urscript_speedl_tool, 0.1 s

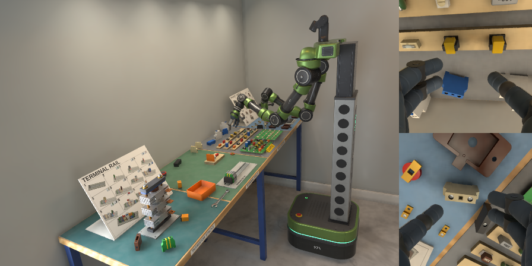R 485 700 2407, 0 100 -1, 17 -1 -99, 52, tips 0 -35 146, 12 34 147, -12 34 147. L 195 697 2241, -21 94 27, -66 7 -75, 52, tips 0 35 145, 12 -34 146, -12 -34 146. Base. Camera 779, -3 31 95, 99 10 0

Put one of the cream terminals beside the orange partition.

speedl(in_tool([0.044, -0.019, 0.052, 0.03, -0.07, 0.09]), a=5) # right
rq_move(150) # right
set_thumb([0.000, 0.000, 0.000]) # right
set_index([0.000, 0.000, 0.000]) # right
set_middle([0.000, 0.000, 0.000]) # right
speedl(in_tool([0.000, 0.000, 0.000, 0.00, 0.00, 0.00]), a=5) # left
rq_move(150) # left
set_thumb([0.000, 0.000, 0.000]) # left
set_index([0.000, 0.000, 0.000]) # left
set_middle([0.000, 0.000, 0.000]) # left
set_base([0.000, 0.000, 0.00])
